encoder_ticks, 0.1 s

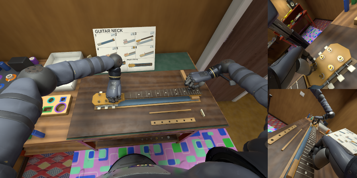R joints 43 61 -54 59 132 -86 -101, 469 -396 931, -7 34 -94, 9 94 33, 0, tips 21 44 80, 19 40 121, 6 43 75, -10 40 66, -22 39 60. L joints 78 7 -104 61 111 -100 -142, 473 53 923, -1 -1 -100, 96 -27 -1, 2, tips 16 -34 124, 16 -57 125, 7 -44 66, -10 -42 59, -22 -41 53. Torso joints 790. Base. Head -9 54. Camera 122 -11 1493, 58 -9 -81, -16 -99 0
2536,2743,1431,2719,3544,1064,895,0,21,44,80,19,40,121,6,43,75,-10,40,66,-22,39,60,2939,2122,862,2740,3310,912,434,2,16,-34,124,16,-57,125,7,-44,66,-10,-42,59,-22,-41,53,790,0,0,2048,1946,2663

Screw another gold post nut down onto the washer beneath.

2536,2739,1430,2712,3542,1063,892,0,21,44,80,19,39,121,6,43,75,-10,40,66,-23,38,61,2959,2083,818,2754,3257,885,300,0,15,-41,122,17,-51,123,7,-45,65,-10,-43,57,-22,-41,52,789,0,0,2048,1946,2663
